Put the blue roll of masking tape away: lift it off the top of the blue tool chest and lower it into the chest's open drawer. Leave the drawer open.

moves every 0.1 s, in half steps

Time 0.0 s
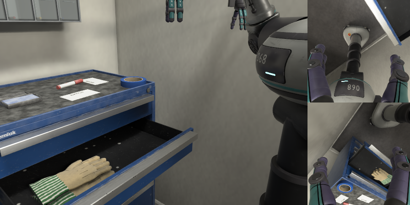C519 R577503472500600500509500400083t500450596i508549597m492549597e554457421 L510497373500600499492501600083t500550596i508451597m492451597e543472332

hold
R480506503t500504500i500496500m500496500e481510501
R449516506501500502500t500507500i500493500m500493500e456526502
R421524511501500504500t500510500i500490500m500490500
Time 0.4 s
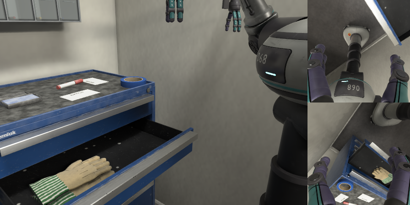C519 R569505473500600501509501400077t500455596i508544597m492544597e550459422 L510497373500600499492501600083t500550596i508451597m492451597e543472332

R404530512504502505500t500511500i500490500m500490500
R398532513505502507500t500509500i500489500m500489500
R396532513505502507500t500507500i500496500m500496500
R396532513505500507500t500505500i500496500m500496500
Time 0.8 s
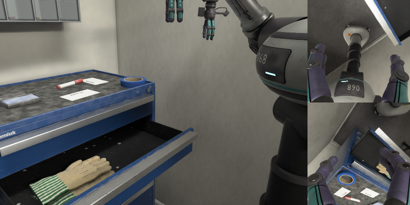C519 R547512476496600504507504400057t500466596i508534597m492534597e541466420 L510497373500600499492501600083t500550596i508451597m492451597e543472332

R398534513505500507500t500501501i500497500m500497500e473528497
R398534513505502507500t500513500i500485499m500485499
R398534513503502507500t500497500i500499500m500499500
R398536513503500507500t500499499
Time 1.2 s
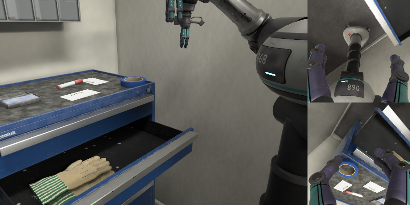C519 R525520479491599507506507400046t500470597i508527597m492527597e534473420 L509497373500600499492501600083t500550596i508451597m492451597e543472332

R398538513505500507500t500496499i500506500m500506500
R401540514505502507500
R401542514505502507500
R402544513505502507500
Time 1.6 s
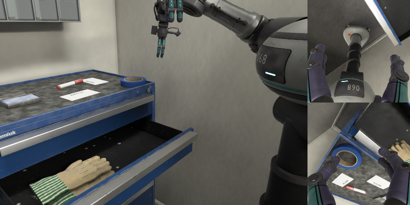C519 R503529482487599510505511401052t500468596i508531597m492531597e529483425 L509497373500600499492501600083t500550596i508451597m492451597e543472332

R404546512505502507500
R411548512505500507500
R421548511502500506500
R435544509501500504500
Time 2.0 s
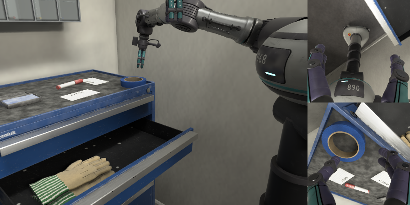C519 R485539484483598512504513401052t500468596i508531597m492531597e525494433 L509497373500600499492501600083t500550596i508451597m492451597e543472332

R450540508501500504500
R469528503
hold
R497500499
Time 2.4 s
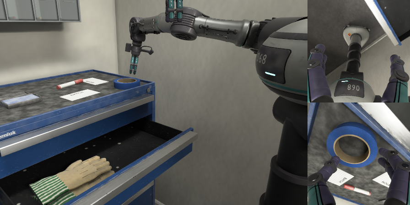C519 R479544485482598513504514401052t500468596i508531597m492531597e526501439 L509497373500600499492501600083t500550596i508451597m492451597e543472332

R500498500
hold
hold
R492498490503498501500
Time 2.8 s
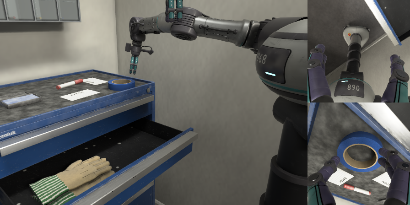C519 R479544485482597513504514401052t500468596i508531597m492531597e526501439 L509497373500600499492501600083t500550596i508451597m492451597e543472332

R478498476504494505500
R470500466505490507500
R468500465505488509500
R470498466505488507500
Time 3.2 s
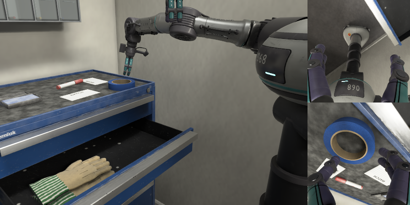C519 R472544478476596515511518402052t500468596i508531597m492531597e524501435 L509497373500600499492501600083t500550596i508451597m492451597e543472332

R474498471504490505500
R482500481501494504500
R493500492
R499498498501500502500
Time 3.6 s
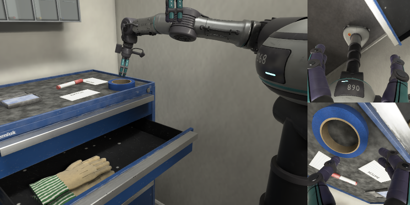C519 R469544474473595515514519403052t500468596i508531597m492531597e524501433 L509497373500600499492501600083t500550596i508451597m492451597e543472332

hold
hold
R500504500
R500526500t500504500i500497500m500497500
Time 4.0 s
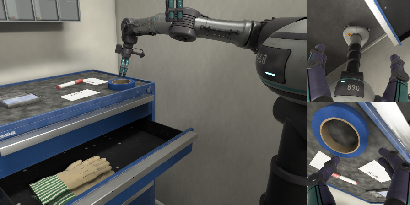C519 R469545474473595515514520403052t500468596i508531597m492531597e524501432 L509497373500600499492501600083t500550596i508451597m492451597e543472332

R503550501t500508500i500493500m500493500
R503558501t500510500i500490500m500490500
R500554500t500510500i500489500m500489500
R500540500t500510500i500488500m500488500
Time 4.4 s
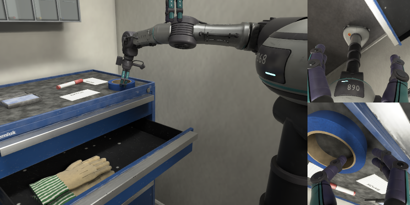C519 R469557474473595515514519403031t500479596i508521597m492521597e523507432 L509497373500600499492501600083t500550596i508451597m492451597e543472332

R502526499t500510500i500488500m500488500
R502516499t500504499i500497499m500497499
R500510500t500509497i500494498m500494498
Rt500503500i500497500m500497500
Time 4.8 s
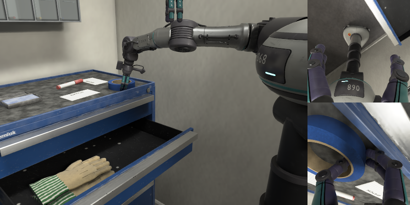C519 R469560474473595515514520403015t500487595i508514596m492513596e523509433 L509497373500600499492501600083t500550596i508451597m492451597e543472332

Rt500502500i500498500m500498500
R500500500t500506498i500494498m500495499
R500502500t500512495i500490497m500492497
Rt500512494i500490496m500491496
Rt500513495i500489497m500491497
hold
R502498499
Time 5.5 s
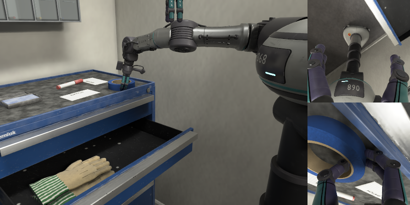C519 R469560474473595515514519403012t500488595i508512596m492511596e523510433 L509497373500600499492501600083t500550596i508451597m492451597e543472332

R500484500i500490496
R500466500
R504448494
R510440488
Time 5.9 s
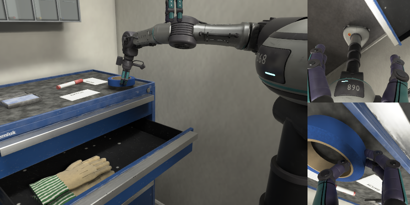C519 R470554474473595515514519403012t500488596i508512596m492511596e523506431 L509497373500600499492501600083t500550596i508451597m492451597e543472332

R519450476
R524466467
R517482477
R507494491
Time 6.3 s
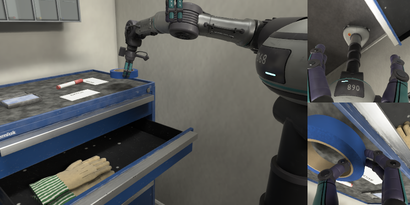C519 R473546469473595515514519403012t500488596i508512596m492511596e523499422 L509497373500600499492500600083t500550596i508451597m492451597e543472332

hold
hold
R523498476500496500500
R548500450502490499500
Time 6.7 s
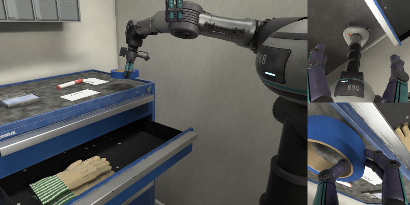C519 R475546467473595515515519403012t500488596i508512596m492511596e523497419 L509497373500600499492501600083t500550596i508451597m492451597e543472332

R565500433503484501500
R573504426503480501500e530460414
R576514424502478499500t500513493m500493497e537452428
R575524427502478499500e540448447
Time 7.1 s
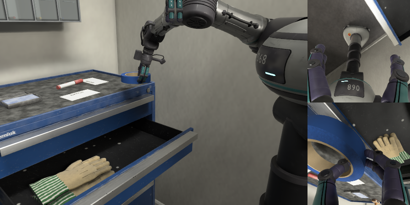C519 R490548452470595512528521406012t500488596i508512596m492511596e529489401 L509497373500600499492501600083t500550596i508451597m492451597e543472332

R568542432503478501500e536452470
R558560440503478501500e522466492
R543578454502478499500e498490518
R526592471502478499500e477518534
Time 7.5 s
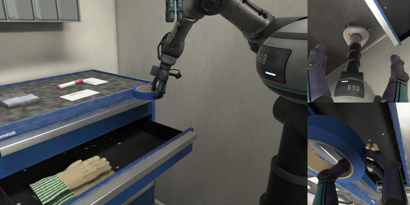C519 R502560439468594509542523412012t500489595i508512596m492511596e534482399 L510497373500600499492501600083t500550596i508451597m492451597e543472332

R507602489500482500500e461548544
R494604502500486500500e457566546
R485604512e462582540
R481604518
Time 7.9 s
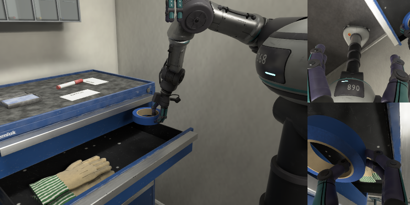C519 R502583439467594506551523417012t500489595i508512596m492511596e525495408 L509497373500600499492501600083t500550596i508451597m492451597e543472332

R479602518501498502500
R481598518
R484590515
R488578513
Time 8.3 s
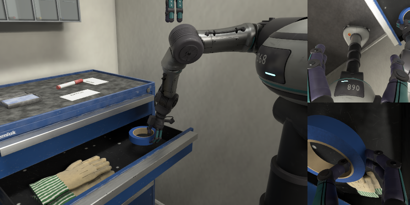C519 R497604443467594505552523418012t500489595i508512596m492511596e523515414 L509497373500600499492501600083t500550596i508451597m492451597e543472332

R491564510
R493552505
R496540501
R500526500
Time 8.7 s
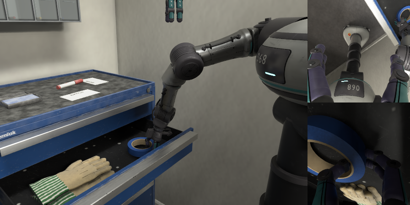C519 R496616444467594505552523418012t500489595i508512596m492511596e524527419 L509497373500600499492501600083t500550596i508451597m492451597e543472332

R500512500
R500502500
hold
hold
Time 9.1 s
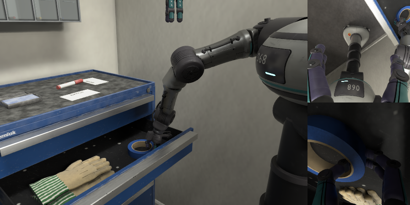C519 R496618444467594505552523418012t500489595i508512596m492511596e525528419 L509497373500600499492501600083t500550596i508451597m492451597e543472332

R500500500t500510496i500492498m500494499
Rt500503499i500497500m500498500
Rt500499500i500501500m500501500
hold
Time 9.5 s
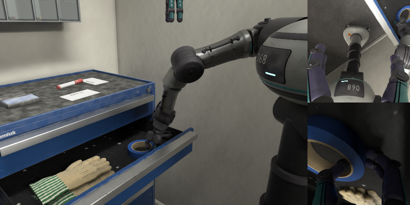C519 R496618444467594505552523418015t500487596i508514596m492512596e525528419 L509497373500600499492501600083t500550596i508451597m492451597e543472332

Ri500501500
Rt500500499i500501500m500501500
Rt500497500i500503500m500503500
Rt500492500i500508500m500507500
Rt500491500i500508500m500508500
Rt500493500i500506500m500507500
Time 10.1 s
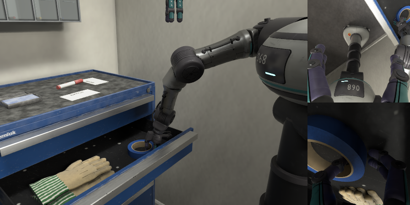C519 R496618444467594506552523418029t500479596i508519596m492519596e525529419 L509497373500600499492501600083t500550596i508451597m492451597e543472332

hold
Ri500504501
R500496500i500504501
R500480500i500505501
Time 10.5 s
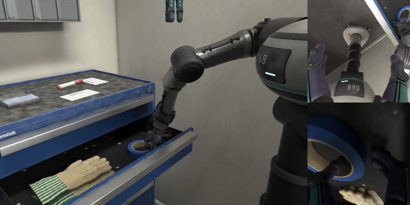C519 R496617444467594506552523418034t500477596i508522597m492522596e525528419 L509497373500600499492501600083t500550596i508451597m492451597e543472332

R500458500i500503500
R501436497i500499500
R502420499
R500410500
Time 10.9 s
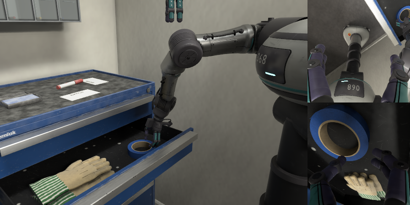C519 R496603444467594506552523418034t500477596i508523597m492522596e522517416 L509497373500600499492501600083t500550596i508451597m492451597e543472332

R500404500
R500406500
R502412499
R502424499
